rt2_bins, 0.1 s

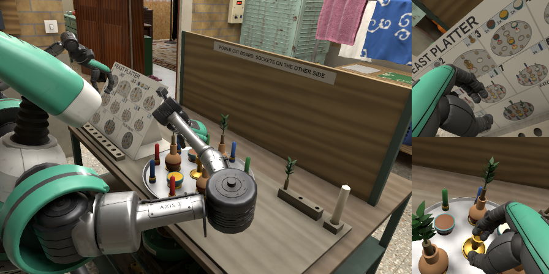R 536 7 147, 15 40 -91, 96 -27 4, 24, tips 15 27 125, 24 66 126, 6 66 126, -9 40 66, -22 39 60. L 449 460 210, -1 0 -100, -99 -12 1, 25, tips 15 -27 124, 23 -67 126, 7 -67 125, -10 -40 66, -22 -39 60. Base. Camera -29 -672 620, 61 65 -45, 75 -65 7

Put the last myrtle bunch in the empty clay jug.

0 132 111 127 128 129 125 193 128 128 128 128 128 128 128 128 128 128 128 128 128 128 128 128 128 128 128 128 128 187 128 128 128 128 128 128 128 128 128 128 128 128 128 128 128 128 128 128
